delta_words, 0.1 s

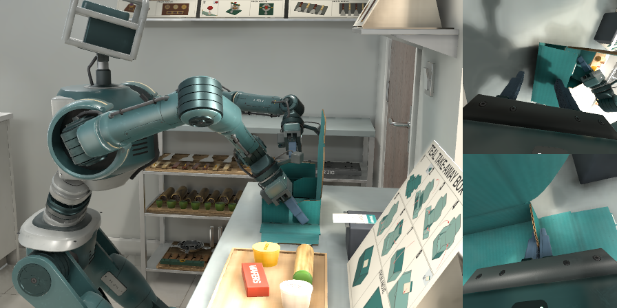R 175 457 1393, 61 79 -7, -10 -1 -99, 3. L 181 403 1683, -2 77 -64, -15 -63 -76, 62. Base. Camera 476, 0 21 98, 100 0 0

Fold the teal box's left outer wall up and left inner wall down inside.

R down 6 tipaway 0 close 3 L right 3 down 1 near 28 tipnear 7 tipright 6 close 9
